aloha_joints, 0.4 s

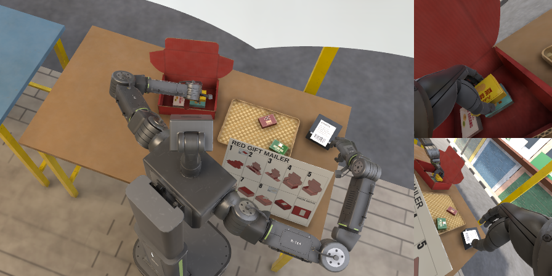R joints 66 70 -48 99 111 -65 -31, 522 -282 1152, 14 21 -97, 55 79 25, 37, tips 12 14 104, 18 64 106, 3 64 105, -11 63 102, -23 66 92. L joints 38 71 -65 113 26 -69 96, 471 366 869, 4 -6 -100, -77 -64 0, 47, tips 12 -10 104, 18 -69 105, 3 -70 105, -10 -70 102, -24 -69 92. Torso joints 770. Base. Camera -316 -361 2533, 35 29 -89, 70 -71 4
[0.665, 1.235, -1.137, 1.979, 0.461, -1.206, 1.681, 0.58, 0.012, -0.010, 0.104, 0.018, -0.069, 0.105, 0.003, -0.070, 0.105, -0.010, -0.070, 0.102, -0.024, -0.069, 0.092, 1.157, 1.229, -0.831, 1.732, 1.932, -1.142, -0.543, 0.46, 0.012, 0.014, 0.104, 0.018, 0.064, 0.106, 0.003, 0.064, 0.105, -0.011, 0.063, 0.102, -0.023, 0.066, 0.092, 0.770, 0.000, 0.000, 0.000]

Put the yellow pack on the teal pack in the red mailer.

[0.615, 1.188, -1.158, 1.914, 0.380, -1.161, 1.719, 0.40, 0.012, -0.031, 0.101, 0.018, -0.058, 0.104, 0.003, -0.063, 0.105, -0.010, -0.067, 0.102, -0.023, -0.067, 0.092, 1.157, 1.230, -0.831, 1.733, 1.932, -1.142, -0.543, 0.46, 0.013, 0.015, 0.104, 0.018, 0.064, 0.106, 0.003, 0.065, 0.105, -0.011, 0.063, 0.102, -0.023, 0.066, 0.092, 0.770, 0.000, 0.000, 0.000]
